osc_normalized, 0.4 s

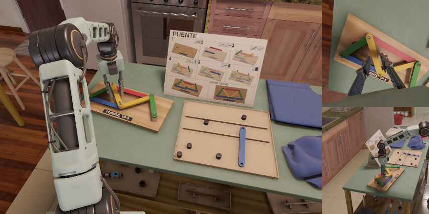R 619 48 68, -1 0 -100, 37 -93 0, 34. Base. Camera -128 -148 748, 69 0 -72, 0 -100 0

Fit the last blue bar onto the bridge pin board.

[-0.113, -0.223, 0.220, 0.002, -0.008, -0.041, 0.51, 0.000, 0.000, 0.000]
